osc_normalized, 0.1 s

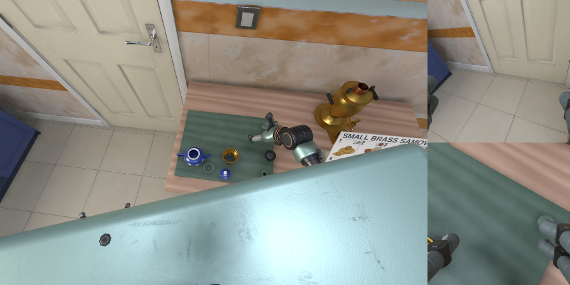R 432 -287 144, 56 15 -82, 29 -96 2, 85, tips 0 -51 145, 12 50 147, -12 50 147. L 250 373 104, 88 21 -42, 8 -95 -30, 126, tips 0 75 145, 12 -74 147, -12 -74 147. Base. Camera 108 -13 867, 40 -9 -91, -22 -98 0

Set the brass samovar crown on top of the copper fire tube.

[-0.041, 0.106, -0.034, -0.001, 0.002, 0.113, -0.35, 0.000, 0.000, 0.000, 0.000, 0.000, 0.000, 0.000, 0.000, 0.000, 0.000, 0.000, 0.000, 0.000, 0.000, 0.000, -1.00, 0.000, 0.000, 0.000, 0.000, 0.000, 0.000, 0.000, 0.000, 0.000, 0.000, 0.000, 0.000]
